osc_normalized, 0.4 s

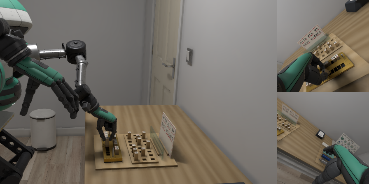R 338 -480 339, 0 0 -100, 100 0 0, 96, tips 15 -12 123, 21 106 124, 4 106 125, -13 107 122, -28 104 102. L 486 -30 69, 2 1 -100, -100 -9 -2, 3, tips 15 -34 124, 16 -58 125, 7 -45 63, -10 -43 56, -22 -42 50. Base. Camera 470 -1180 579, 11 96 -26, 99 -11 4

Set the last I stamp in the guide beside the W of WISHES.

[0.000, 0.000, 0.000, 0.000, 0.000, 0.000, -1.00, 0.000, 0.000, 0.000, 0.000, 0.000, 0.000, 0.000, 0.000, 0.000, 0.000, 0.000, 0.000, 0.000, 0.000, 0.000, 0.001, -0.002, -0.046, 0.009, 0.003, 0.000, 1.00, 0.008, -0.004, -0.003, 0.000, 0.000, 0.000, 0.000, 0.000, 0.000, 0.000, 0.000, 0.000, 0.000, 0.000, 0.000, 0.000, 0.000, 0.000]
